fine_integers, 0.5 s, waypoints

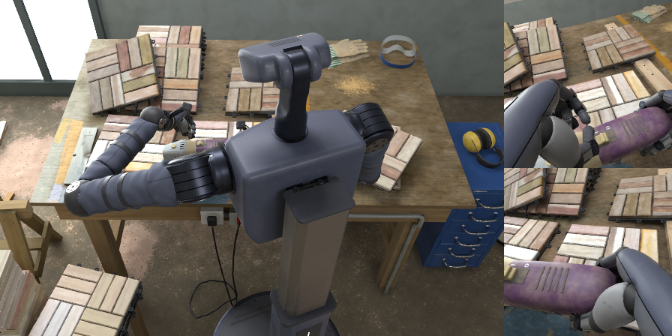R 462 20 146, 18 66 -73, 91 -39 -13, 38, tips 13 13 127, 19 74 126, 3 59 126, -12 58 122, -27 61 109. L 496 120 242, -15 -45 -88, -95 31 0, 0, tips 18 -37 106, 19 -56 108, 6 -44 74, -10 -40 66, -21 -39 60. Base. Camera -649 366 1380, 62 -24 -75, -36 -93 1
46175,2046,14557,-21537,-13384,-7361,3825,1325,1298,12710,1899,7384,12573,335,5862,12600,-1223,5818,12195,-2683,6060,10936,49611,11955,24197,15946,-21978,4003,0,1788,-3742,10624,1858,-5618,10767,632,-4385,7443,-961,-4010,6592,-2092,-3885,5954,0,0,0

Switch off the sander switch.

46064,1986,15069,-21196,-13227,-7723,2304,1850,3432,12596,2023,5410,12121,434,4686,12080,-1221,5814,12196,-2801,6058,10937,49494,11804,24306,15950,-21990,4012,0,1762,-3805,10615,1872,-5617,10741,623,-4377,7472,-969,-3957,6599,-2070,-3883,5962,8,0,-12
